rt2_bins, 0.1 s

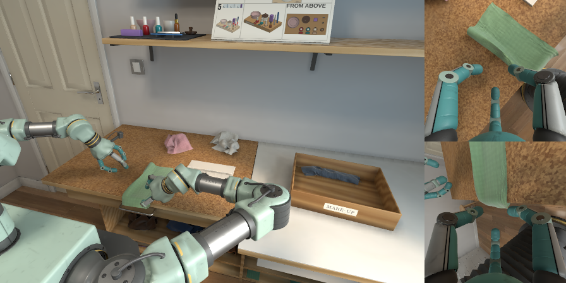R 464 -23 62, 28 69 -67, -53 -47 -70, 50, tips 0 -33 146, 29 17 146, -28 17 146. L 568 165 100, 36 -34 -87, -40 -90 18, 53, tips 0 35 146, 30 -17 146, -29 -17 146. Base. Camera -141 -421 666, 85 22 -47, 25 -97 1

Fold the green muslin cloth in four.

0 128 128 128 114 101 157 165 128 128 128 128 128 128 128 128 128 120 132 125 123 126 123 155 128 128 128 128 128 128 128 128 128 128 128 128
